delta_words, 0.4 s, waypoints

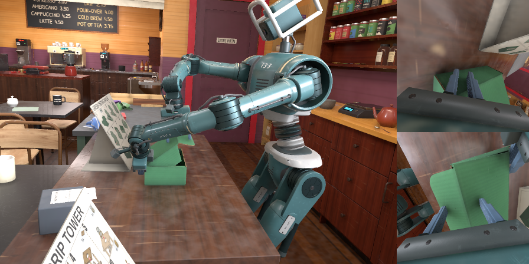R -60 302 1135, 16 99 3, -98 16 -11, 75. L -191 412 1063, -8 77 64, -8 -64 76, 20. Base. Camera 462, 1 24 97, 100 -6 0

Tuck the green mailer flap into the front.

R left 2 down 15 tipnear 1 tipleft 10 close 1 L right 6 down 4 away 8 tipaway 0 B500500500
